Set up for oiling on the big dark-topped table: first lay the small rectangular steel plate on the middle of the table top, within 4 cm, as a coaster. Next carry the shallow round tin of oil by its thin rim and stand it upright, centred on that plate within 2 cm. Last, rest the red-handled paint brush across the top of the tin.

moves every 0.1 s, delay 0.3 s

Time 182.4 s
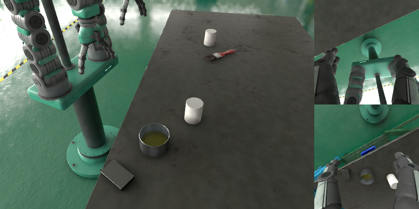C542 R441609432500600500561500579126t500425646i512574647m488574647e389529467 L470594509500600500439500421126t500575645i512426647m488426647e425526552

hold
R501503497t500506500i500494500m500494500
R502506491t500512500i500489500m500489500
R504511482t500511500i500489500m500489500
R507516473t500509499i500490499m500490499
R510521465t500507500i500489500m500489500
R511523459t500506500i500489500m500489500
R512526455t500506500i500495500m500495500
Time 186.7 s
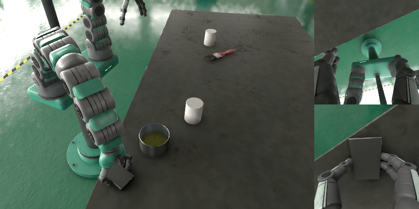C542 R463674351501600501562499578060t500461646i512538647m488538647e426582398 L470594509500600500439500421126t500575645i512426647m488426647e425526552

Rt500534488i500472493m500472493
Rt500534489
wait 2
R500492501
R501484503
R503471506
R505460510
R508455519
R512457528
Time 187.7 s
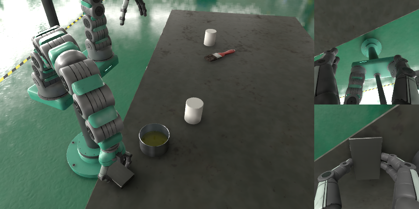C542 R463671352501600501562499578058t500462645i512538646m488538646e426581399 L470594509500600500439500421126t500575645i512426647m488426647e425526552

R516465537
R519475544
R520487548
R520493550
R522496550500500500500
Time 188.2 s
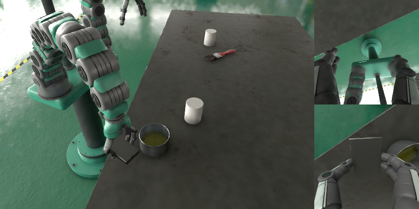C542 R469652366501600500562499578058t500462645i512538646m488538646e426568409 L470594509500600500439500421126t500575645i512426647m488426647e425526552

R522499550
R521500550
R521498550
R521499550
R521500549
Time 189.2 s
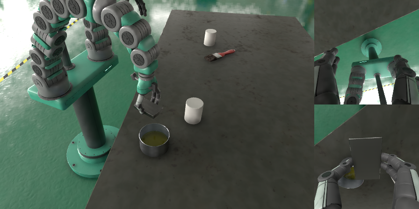C542 R490652417501600500562500578058t500462645i512538646m488538646e437558444 L470594509500600500439500421126t500575645i512426647m488426647e425526552

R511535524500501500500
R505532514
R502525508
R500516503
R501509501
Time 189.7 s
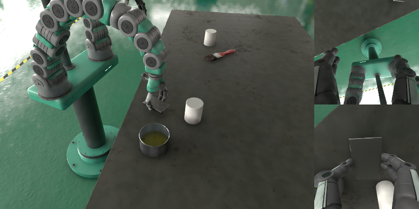C542 R498667435500600499563500578058t500463645i512538646m488538646e446564456 L470594509500600500439500421126t500575645i512426647m488426647e425526552

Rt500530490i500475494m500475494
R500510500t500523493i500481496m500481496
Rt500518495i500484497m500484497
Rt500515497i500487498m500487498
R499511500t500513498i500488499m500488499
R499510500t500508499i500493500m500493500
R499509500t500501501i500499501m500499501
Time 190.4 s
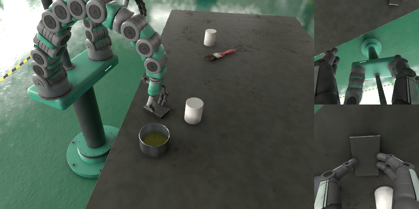C542 R498671437501600500563500578045t500469644i512531645m488531645e448567457 L470594509500600500439500421126t500575645i512426647m488426647e425526552

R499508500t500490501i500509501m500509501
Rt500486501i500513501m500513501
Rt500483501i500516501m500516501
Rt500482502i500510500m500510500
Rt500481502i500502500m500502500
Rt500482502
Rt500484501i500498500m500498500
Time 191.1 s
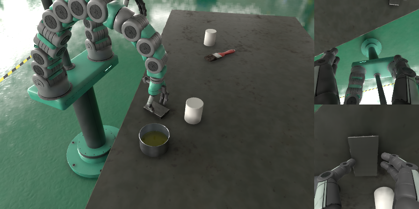C542 R499672437500600499563501578062t500464643i512544647m488544647e449568457 L470594509500600500439500421126t500575645i512426647m488426647e425526552

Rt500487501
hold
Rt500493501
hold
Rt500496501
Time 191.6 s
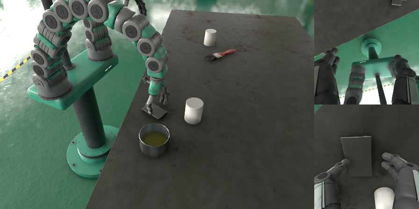C542 R499672437499600498563502578076t500451645i512544647m488544647e449568458 L470594509500600500439500421126t500575645i512426647m488426647e425526552

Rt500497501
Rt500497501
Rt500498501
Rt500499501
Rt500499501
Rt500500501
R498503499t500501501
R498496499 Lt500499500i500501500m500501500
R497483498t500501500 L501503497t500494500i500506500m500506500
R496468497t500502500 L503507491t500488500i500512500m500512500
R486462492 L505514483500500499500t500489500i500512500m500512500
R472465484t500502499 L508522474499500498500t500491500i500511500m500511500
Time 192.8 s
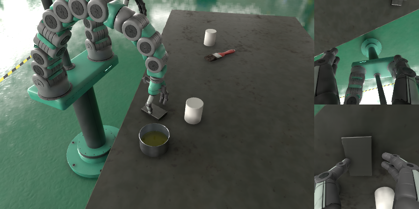C542 R498671437499600498563502578074t500453646i512544647m488544647e449567458 L470594509500600500439500421126t500575645i512426647m488426647e425526552

R460471478e465476491 L510528467t500493500i500511500m500511500
R454478476e462479490 L512533462499501498500t500494500i500511500m500511500
R452483475e462482488 L513536459498501498500t500494500i500504500m500504500
R451485475e461483486 L512536459498500497500t500493500i500504500m500504500
R451487474501500501500e462486486 L513535458498500497500t500497500i500500499m500500499
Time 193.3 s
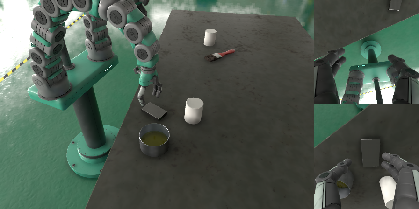C542 R488654431501600500563500578071t500455646i512544647m488544647e436556455 L474602499502600499439501421099t500560646i512443647m488443647e429530544

R451487473e462487486 L512536458t500495501i500508500m500508500
R451486474 L513535458498501498500t500501500i500502500m500502500
R451488474 L513536458498501497500t500498499i500501500m500501500
R451487474 L513536458498500497500t500488499i500508500m500508500
R451487474 L513536458497500497500t500498499i500499500m500499500
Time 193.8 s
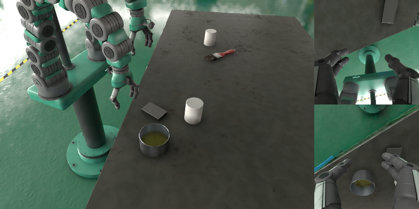C542 R463647418501600500563499578071t500456645i512544647m488544647e415547448 L480620477505600498438501421084t500552646i512451646m488451646e437540526

R451487474 L513536458497500497500t500501500
R451487475 L512536459498501497500
R452487475 L512538459
R452487474 L512538460498500497500
R452487474 L511539465498500497500
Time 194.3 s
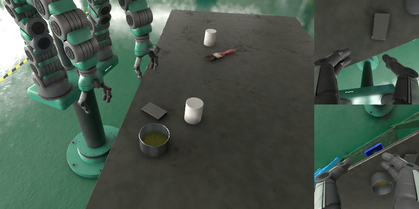C542 R438640405501600501563499578071t500456645i512544647m488544647e394542441 L488638455509599495438502422077t500548645i512454647m488454647e445554508

R451487474 L510536470497500497500
R454489476 L507532480
R458489478 L504525490
R467491482 L502516497
R476494487
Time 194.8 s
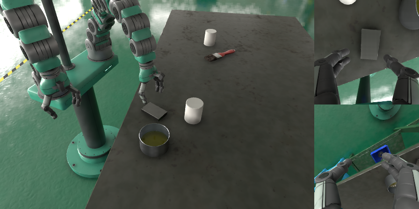C542 R413633392501600501563499578071t500456645i512544647m488544647e374540436 L493657436513599494437503422080t500549646i512452647m488452647e453572493

R487498494
R495499498
hold
R500500500 L500501500
hold
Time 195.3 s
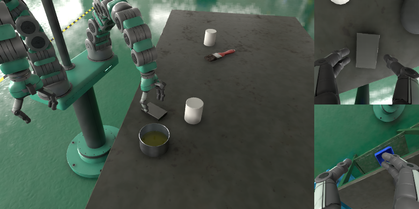C542 R397629383501600501563499578071t500456645i512544647m488544647e363540433 L494664434514599493438503422080t500549646i512452647m488452647e454576490

hold
L500505500500501500500
L500511500t500497500i500503500m500503500
L500518500t500495500i500505500m500505500
L500521500t500496500i500503500m500503500
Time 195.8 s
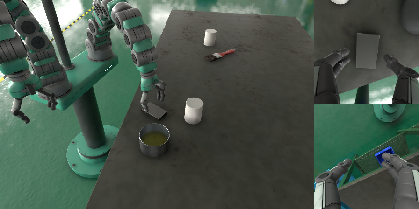C542 R397629383500600500563499578071t500456645i512544647m488544647e363540433 L494664433514599492437503422080t500549646i512452647m488452647e454576490

L500518500t500486499i500510500m500510500
L500512499t500498500i500502500m500502500
L500506500t500493499i500507499m500507499
Lt500505500i500497500m500497500
Li500497500m500497500
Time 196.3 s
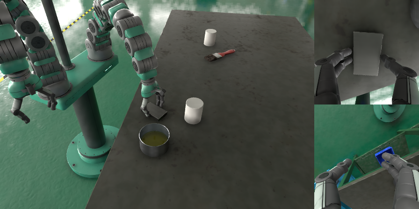C542 R397629383500600500563499578071t500456645i512544647m488544647e363540433 L494673433513599492437503422064t500540645i512459647m488459647e454580489

Lt500495500i500504500m500504500
Lt500479497i500516498m500516498
Lt500467492i500525496m500525496
Lt500466489i500526494m500526494
Lt500465489i500527494m500527494
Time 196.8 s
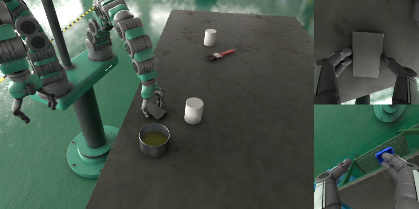C542 R397629383500600501563499578071t500456645i512544647m488544647e363540433 L495674434514599492437503422062t500540645i512461646m488461646e454581489

Lt500466489
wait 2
L501492500
L504484502500500499500
L514476507499500498500
L525471514498498498500
L537475521497497498500
L544482525497497497500
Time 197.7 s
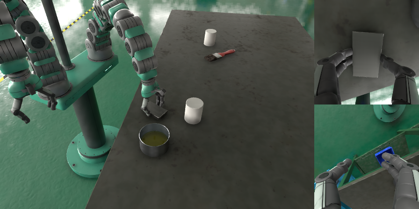C542 R397629383500600501563499578071t500456645i512544647m488544647e363540433 L495672434514599493437503423058t500537645i512462646m488462646e454580489

L548490528498497496500
L549494529498496496500
L549496529498496497500
L549496529497496496500
L548496529497497496500
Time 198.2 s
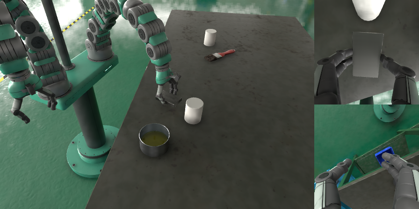C542 R397629383500600501563499578071t500456645i512544647m488544647e363540433 L514662445519598489440503420058t500537645i512462646m488462646e463573499

L548496528498497496500
L549496529498496496500
L548497528498496496500
L548497529498496496500
L549497529498496496500
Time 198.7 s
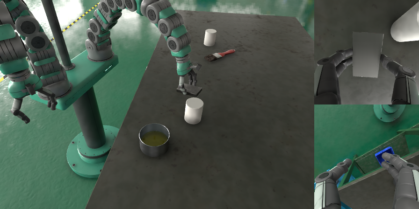C542 R397629383500600501563499578071t500456645i512544647m488544647e363540433 L540661460525596486446503416058t500537645i512462646m488462646e478574510

L549495528498497495500
L549495528497497495500
L548496528497496496500
L549497528498496496500
L549497527498497495500
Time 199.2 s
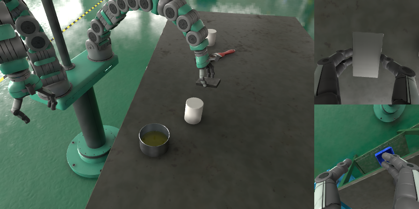C542 R397629383500600501563499578071t500456645i512544647m488544647e363540433 L565660475533593485452503412058t500537645i512462646m488462646e493578520

L549499528498496495500
L548504526498496495500
L547510523498497496500
L541514517498497496500
L533520512499497497500
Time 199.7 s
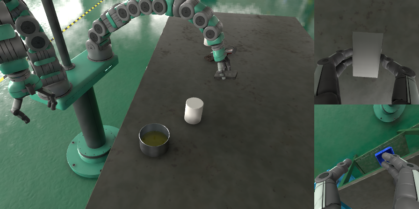C542 R397629383500600500563499578071t500456645i512544647m488544647e363540433 L591660489540590484458502409058t500537645i512462646m488462646e508586530

L521516505499498497500
L512514501
L506507499
L504508499
L503509499
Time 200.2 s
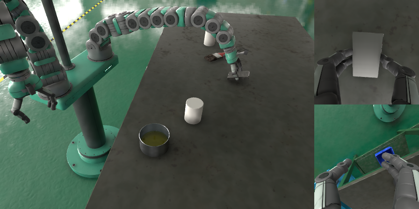C542 R397629383500600500563499578071t500456645i512544647m488544647e363540433 L610668498545588484463502407058t500537645i512462646m488462646e521603534

L503509499
L502506499
hold
hold
L500498500500500500500
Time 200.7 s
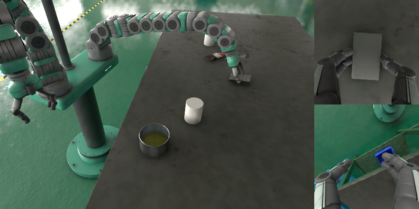C542 R397629383500600500563499578071t500456645i512544647m488544647e363540433 L613673498545588484463503407058t500538645i512462647m488462646e523609534

hold
hold
hold
L500498500500500500500
hold
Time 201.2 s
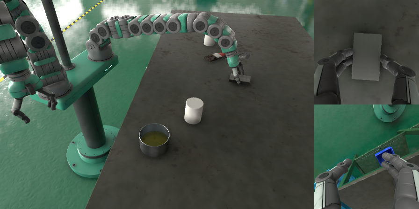C542 R397629383500600500563499578071t500456645i512544647m488544647e363540433 L613673498545588485463503407058t500538645i512462647m488462646e524611533

hold
hold
L499499500
L500501500t500482496i500514497m500514498
L501502500499500498500t500501500i500501500m500501500
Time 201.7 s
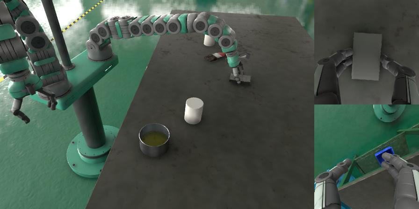C542 R397629383500600501563499578071t500456645i512544647m488544647e363540433 L613673498544588485463503407058t500538645i512462647m488462646e524611533

L501502500i500499500m500499500
L500501500499500498500t500501500i500498500m500498500
L500501500t500501500i500497500m500497501
Lt500501500i500497500m500497501
Lt500501500i500498500
